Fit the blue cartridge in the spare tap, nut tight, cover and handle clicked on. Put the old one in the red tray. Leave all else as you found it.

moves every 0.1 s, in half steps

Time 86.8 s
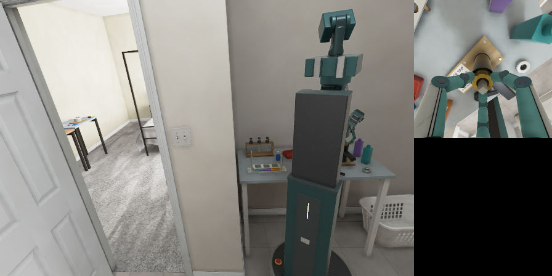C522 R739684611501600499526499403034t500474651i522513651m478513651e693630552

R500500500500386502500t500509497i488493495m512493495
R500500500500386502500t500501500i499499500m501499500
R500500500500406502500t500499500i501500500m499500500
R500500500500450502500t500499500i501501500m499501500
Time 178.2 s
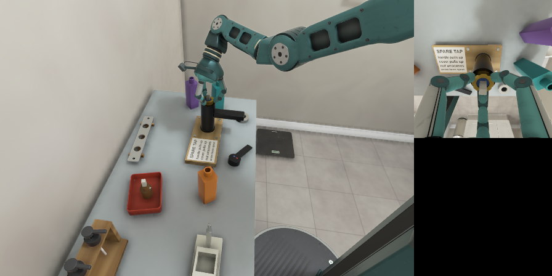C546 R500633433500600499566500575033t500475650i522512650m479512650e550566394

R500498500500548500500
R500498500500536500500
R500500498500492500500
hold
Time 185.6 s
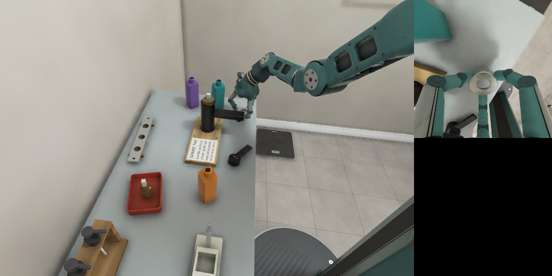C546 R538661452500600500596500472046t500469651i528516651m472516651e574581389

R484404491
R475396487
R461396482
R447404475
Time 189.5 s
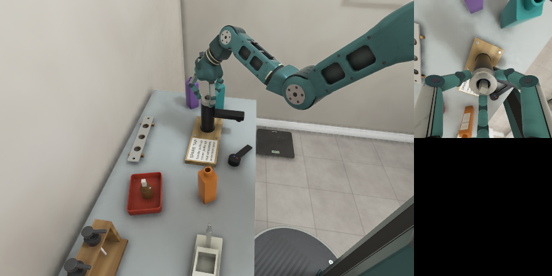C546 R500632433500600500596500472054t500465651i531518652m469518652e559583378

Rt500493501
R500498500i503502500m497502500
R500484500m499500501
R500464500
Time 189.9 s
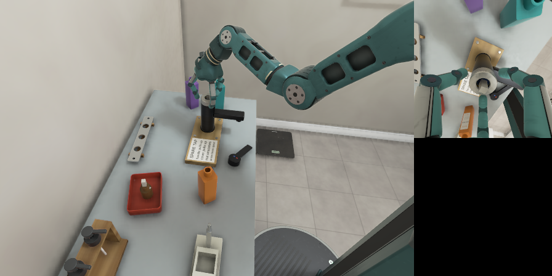C546 R500631433500600500596500472067t500458652i536521652m464521652e559583378

R500448500
R502440498500498500500t500502500i499499500m502499500
R504448492500492502500i497498500m504498499
R511464485500488502500t500511498i486492497m515492496
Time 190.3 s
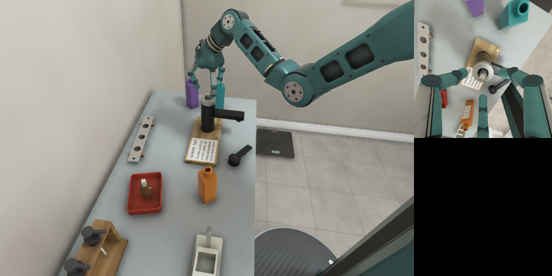C546 R500620432499600501597501474064t500460652i535520652m465520652e558582379

R518494473498480502500t500502500i498499500m502499500
R522518463498472504500t500509498i491495498m510494498
R526536455498464504500t500496501i505503502m494503502
R529544452498462506500
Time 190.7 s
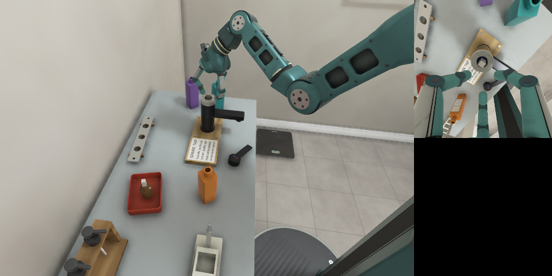C546 R504622425497600499600503493047t500467651i528516651m473515651e563586375

R531548452498462506500
R531548452498462506500
R531548452498462504500
R531546452498462506500
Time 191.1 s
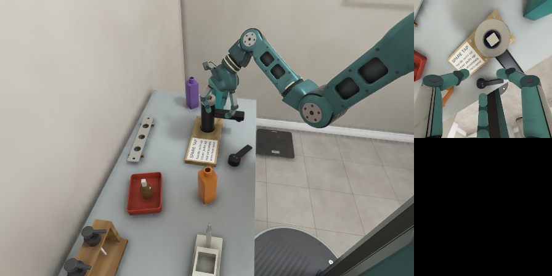C546 R511632415493600497597507521059t500462652i533519653m467519652e570590368

R531548450498460506500
R529548450498460506500
R529548452498462504500
R531546452498462504500
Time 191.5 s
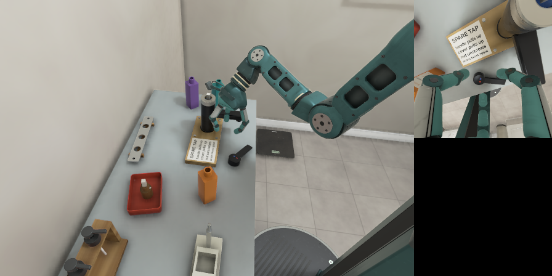C546 R517642404490599493587512548060t500462652i533519653m467519652e575593362

R531546452498462506500
R529548454498462506500
R524550459498468504500
R520550467498474502500
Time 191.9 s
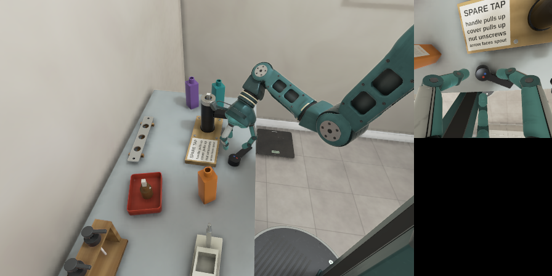C546 R523652394489599489571515569060t500462652i533519653m467519652e579595358

R511544481498484502500
R504536494
R500520502
hold
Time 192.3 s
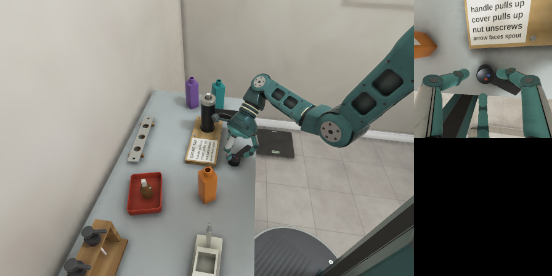C546 R524660392489599488566517573060t500462652i533519653m467519652e579595358

R500500500
hold
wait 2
R502512500
R502526500
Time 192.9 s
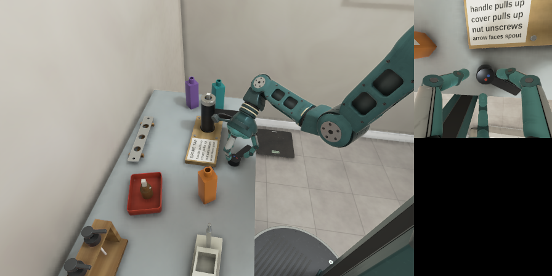C546 R524660392489599488566517573060t500462652i533519653m467519652e579595358

R502534500502500498500
R502536500t500502500i497498500m502499500
R502532500500498500500t500508500i492496500m507496500
R500524502t500511500i489494500m510494500
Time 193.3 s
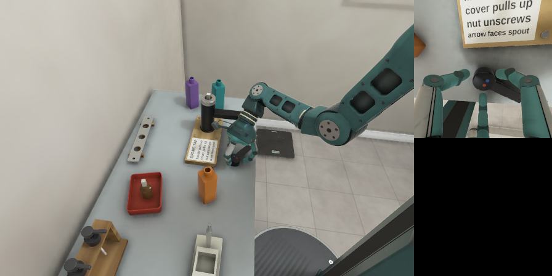C546 R525668392490599488566516574055t500464652i531518653m469518652e578595359

R500512502t500511500i491495500m510494500
Rt500508498i489494496m511494496
Rt500519491i475486486m524486487
Rt500531483i463478473m536479474
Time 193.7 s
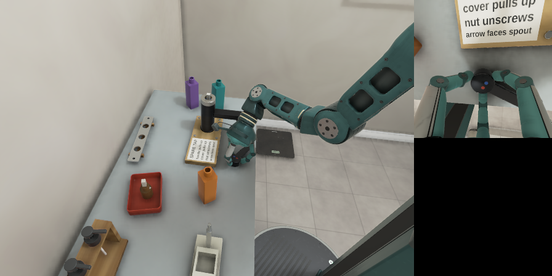C546 R525669392489599488565516574040t500471652i524514652m476514652e577594360

Rt500527486i467481478m532482479
Rt500531483i462478472m536479474
Ri461477471m536479474
Rt500531483i461477471
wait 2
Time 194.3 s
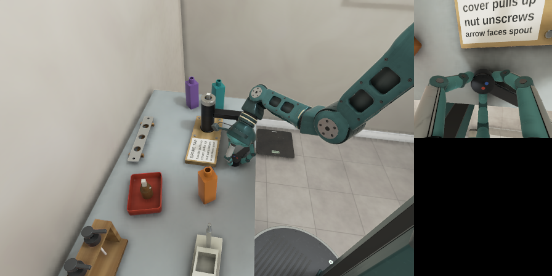C546 R525669392489599488565516574038t500472651i524514652m477513651e577594360

R500482500
R498462500500502500500
R496442506502506500500
R491430516502512500500
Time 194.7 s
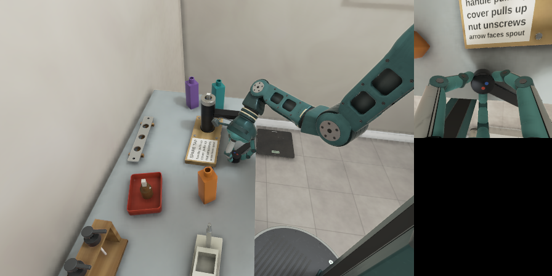C546 R524662392489599489567516573038t500472651i524514652m477513651e579595358

R482424529504524502500
R474422541506534504500
R471420546506538504500
R471420548506538502500
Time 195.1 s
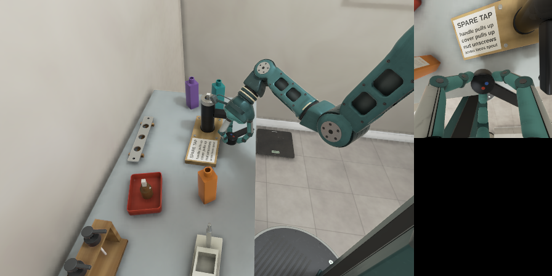C546 R519646400485599495581515557038t500472651i524514652m477513651e579595358

R471420546508538502500
R469418546508538504500
R469418546508538504500
R469420546508538504500
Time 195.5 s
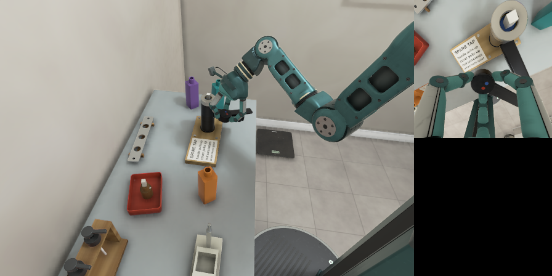C546 R513629410483598505593515534038t500472651i524514652m477513651e576594362

R469420548508538504500
R471420548506538504500
R471422546506538504500i462476471
R471430546508538502500i462476471
